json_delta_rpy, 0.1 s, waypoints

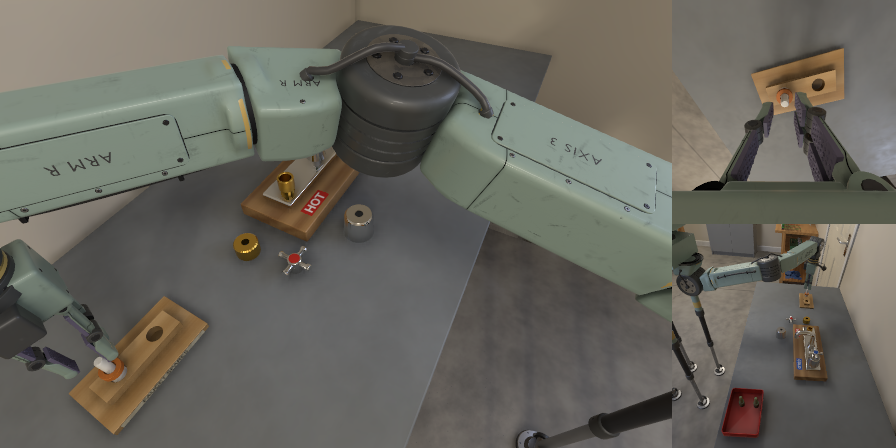R 767 350 862, -1 0 -100, -15 -99 0, 27. Base. Camera 445 287 1243, 40 -50 -77, -80 -60 -3

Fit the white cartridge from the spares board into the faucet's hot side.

{"arm": {"position": {"x": 1.1, "y": 0.3, "z": -33.6}, "rotation": {"roll": 0.1, "pitch": -0.1, "yaw": 0.0}}, "base": {"forward": 0.0, "left": 0.1, "turn_left": 0.0}}
